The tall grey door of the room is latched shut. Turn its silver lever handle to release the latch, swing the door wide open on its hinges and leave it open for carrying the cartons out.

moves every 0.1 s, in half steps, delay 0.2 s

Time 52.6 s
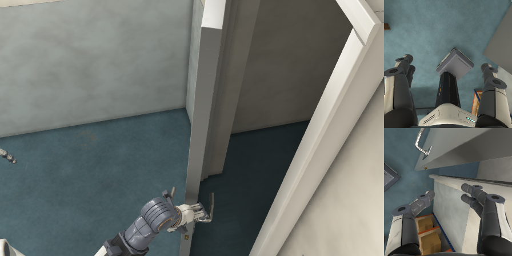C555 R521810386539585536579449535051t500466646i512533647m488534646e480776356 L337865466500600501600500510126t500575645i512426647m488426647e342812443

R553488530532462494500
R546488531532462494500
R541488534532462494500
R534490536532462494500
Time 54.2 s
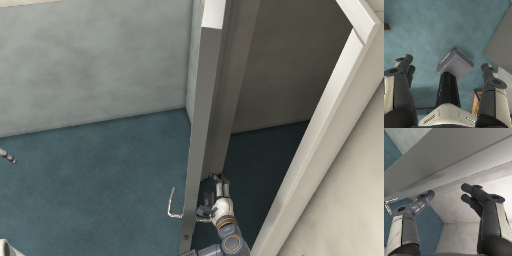C555 R535804412479528594532411534050t500466646i512533647m488534646e525797348 L337865466500600501600500510126t500575645i512426647m488426647e342812443

hold
R498498499
R493498502503498499500
R488498504504494499500
R478498509507488498500
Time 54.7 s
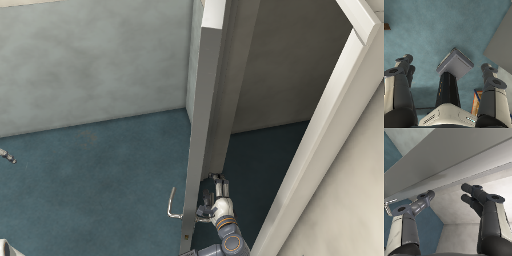C555 R534804412479528594532411533050t500466646i512533647m488534646e525797349 L337865466500600501600500510126t500575645i512426647m488426647e342812443

R466498513511484500500
R452498517513484498500
R436498519513482500500
R421498518510482501500
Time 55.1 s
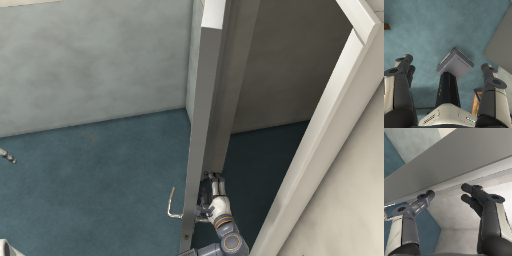C555 R531804414472523593529410531050t500466645i512533647m488534646e525799350 L337865466500600501600500510126t500575645i512426647m488426647e342812443

R410498521508482501500 L498498499
R399498526510480501500
R392500534510478501500
R388500541510478501500
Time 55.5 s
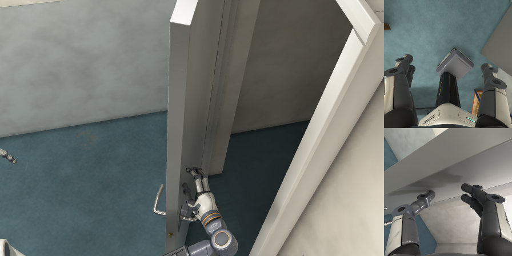C555 R513804418459516590525407528050t500466645i512533647m488534646e514804356 L337865466500600501600500510126t500575645i512426647m488426647e342812443

R387498542510480501500
R388498545510482501500
R391500548508484501500
R393498551506484500500
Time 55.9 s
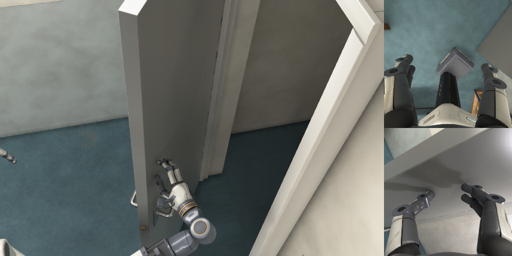C555 R490804426446509584522406524050t500466645i512533647m488534646e500808364 L337865466500600501600500510126t500575645i512426647m488426647e342812443

R396498554506486500500
R396498558508488501500
R399500562506490500500
R401498564506490500500
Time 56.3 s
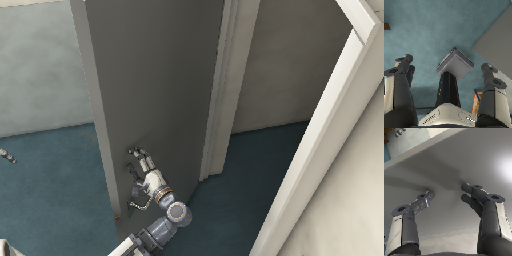C555 R468804437438505578520405522050t500466645i512533647m488534646e486810375 L337865466500600501600500510126t500575645i512426647m488426647e342812443

R404498566506492500500
R405500568506494500500
R409500571504494501500
R410500574504496501500
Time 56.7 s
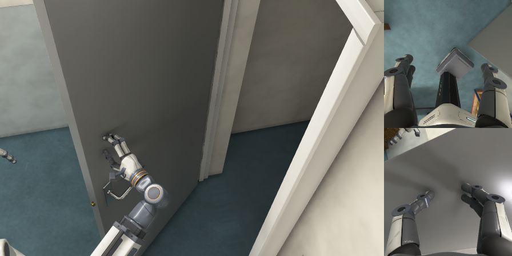C555 R447804451433501574519404519050t500466645i512533647m488534646e473812387 L337865466500600501600500510126t500575645i512426647m488426647e342812443

R414498575504498501500
R415498578506500500500
R420498580
R422500582504502501500
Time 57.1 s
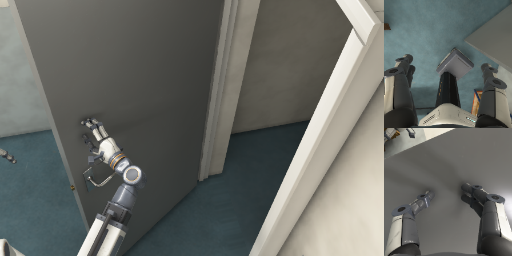C555 R431805464430499572519403517050t500466645i512533647m488534646e464812398 L337865466500600501600500510126t500575645i512426647m488426647e342812443

R425500584504502501500
R427500586504504501500
R430498588504506501500
R433498591504506501500m500499501
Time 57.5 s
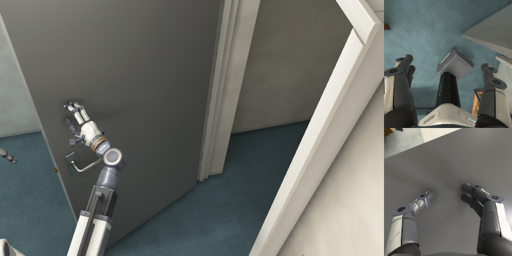C555 R414805481431496572520403514050t500466646i512533647m488534646e451813413 L337865466500600501600500510126t500575645i512426647m488426647e342812443

R435498592504506501500
R440500591502508501500
R444500590501508503500
R450498586501508503500
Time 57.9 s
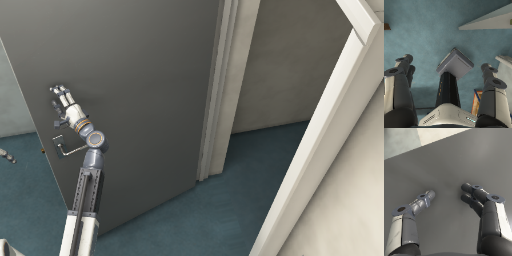C555 R399805503434494575521403510050t500466646i512533647m488533647e436814434 L337865466500600501600500510126t500575645i512426647m488426647e342812443

R456498582502508501500
R460498577502508501500
R465498573500508500500m500501500
R469496568499506502500
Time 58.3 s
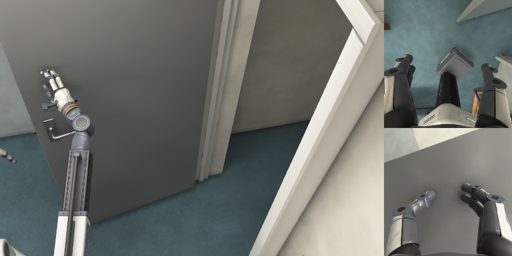C555 R389805519437492578523403509050t500466646i512533647m488533647e428814446 L337865466500600501600500510126t500575645i512426647m488426647e342812443

R473498563501506503500
R475498557502506501500
R479498548500506500500
R488496528
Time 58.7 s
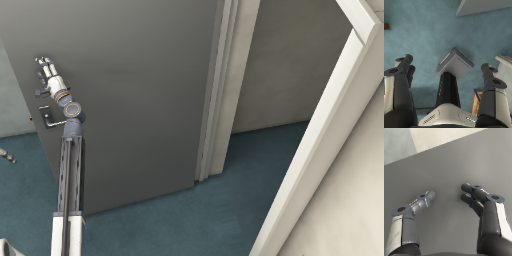C555 R382805535441491581524403507050t500466646i512533647m488533647e419815462 L337865466500600501600500510126t500575645i512426647m488426647e342812443

R500498506
R514500486500502500500
R525500473500504500500
R536502458500504500500
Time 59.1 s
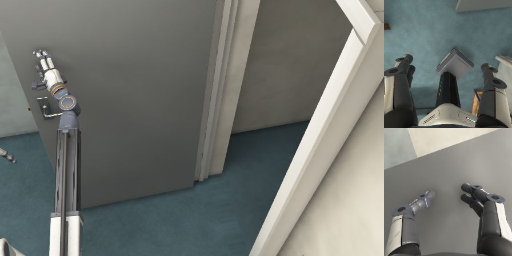C555 R380805540443492582524403507050t500466646i512533647m488533647e417814465 L337865466500600501600500510126t500575645i512426647m488426647e342812443

R547504447502506501500
R554508439502506501500
R553508434500506500500
R550506437500506500500
